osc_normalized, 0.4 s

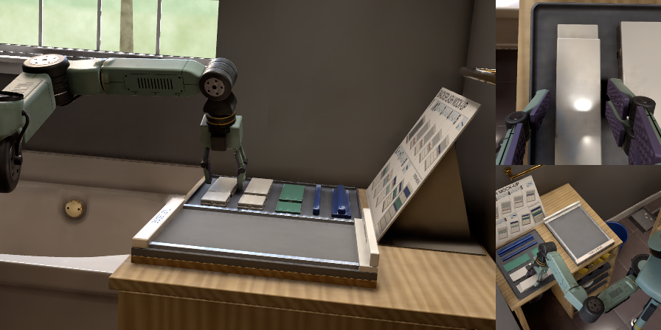R 701 300 38, 18 37 -91, 93 -37 4, 61. Base. Camera 378 -1171 360, 24 95 -19, 97 -23 7

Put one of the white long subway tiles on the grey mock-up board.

[0.000, 0.000, -0.007, 0.000, 0.000, 0.000, -0.02, 0.000, 0.000, 0.000]
